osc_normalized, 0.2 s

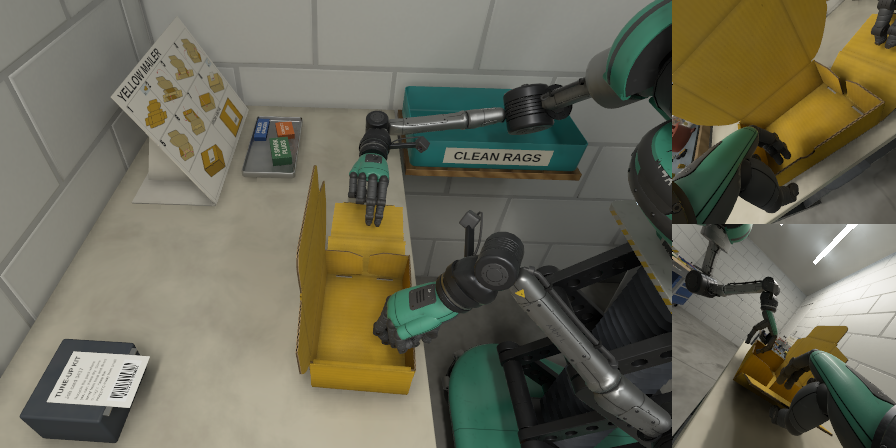R 488 -161 69, 7 67 -74, 6 74 67, 30, tips 15 24 125, 23 69 125, 6 70 125, -10 40 66, -21 39 60. L 434 94 58, -11 0 -99, -99 4 11, 34, tips 15 -22 124, 24 -71 125, 6 -71 125, -10 -40 66, -21 -39 59. Base. Camera 545 483 670, 2 -72 -69, -100 -4 2

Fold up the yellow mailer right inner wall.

[0.000, 0.000, 0.000, 0.000, 0.000, 0.000, 0.37, 0.000, 0.000, 0.000, 0.000, 0.000, 0.000, 0.000, 0.000, 0.000, 0.000, 0.000, 0.000, 0.000, 0.000, 0.000, -0.003, -0.001, -0.040, 0.000, 0.000, 0.000, 0.29, 0.000, 0.000, 0.000, 0.000, 0.000, 0.000, 0.000, 0.000, 0.000, 0.000, 0.000, 0.000, 0.000, 0.000, 0.000, 0.000, 0.000, 0.000]
